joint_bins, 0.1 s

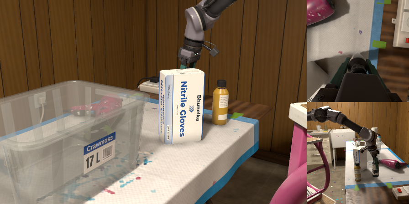R joints -14 76 10 45 -20 57 -41, 1003 182 111, 15 15 -98, 71 -71 0, 51. Camera -198 526 442, 94 -18 -30, -19 -98 0

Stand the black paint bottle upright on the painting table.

128 130 128 126 128 127 128 149
